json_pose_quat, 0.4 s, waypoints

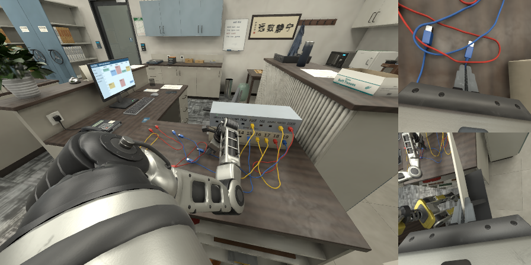R 452 -324 328, 4 58 -81, 77 -54 -35, 4. L 425 465 15, -19 38 -91, 89 46 0, 3. Base. Head 55 35. Camera 90 71 502, 47 67 -57, 82 -57 0
{"right": {"position": [0.452, -0.324, 0.328], "rotation": [0.267, -0.865, -0.398, -0.146], "gripper": 0.004}, "left": {"position": [0.425, 0.465, 0.015], "rotation": [0.186, -0.507, -0.834, -0.113], "gripper": 0.003}, "base": [0.000, 0.000, 0.000], "head": [0.961, 0.612]}

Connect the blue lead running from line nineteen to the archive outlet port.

{"right": {"position": [0.452, -0.323, 0.330], "rotation": [0.268, -0.864, -0.399, -0.149], "gripper": 0.000}, "left": {"position": [0.440, 0.437, 0.015], "rotation": [0.184, -0.510, -0.833, -0.112], "gripper": 0.000}}
